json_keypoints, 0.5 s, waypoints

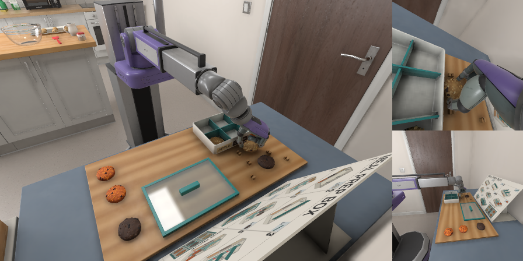R 801 29 38, -1 -2 -100, 57 82 -2, 26, tips 15 14 122, 15 77 123, 7 33 76, -8 29 70, -17 31 62. Base. Camera 1093 -429 511, -62 47 -63, 60 80 0
{"arm": {"points": [803.1, 31.0, 157.6, 788.0, 9.8, 38.2, 814.6, 47.7, 37.1], "thumb": [15.1, 13.9, 122.1], "index": [15.3, 77.2, 123.1], "middle": [6.7, 33.2, 75.8], "ring": [-7.8, 29.2, 69.6], "little": [-16.8, 30.6, 61.6]}, "base": [0.0, 0.0, 0.000]}

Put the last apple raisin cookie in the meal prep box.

{"arm": {"points": [779.0, 16.3, 217.9, 761.3, 7.2, 98.5, 786.5, 26.0, 97.5], "thumb": [15.1, 19.8, 121.2], "index": [15.6, 71.2, 122.8], "middle": [6.6, 33.2, 75.6], "ring": [-7.8, 29.1, 66.6], "little": [-16.4, 30.8, 62.9]}, "base": [0.0, -0.1, 0.000]}
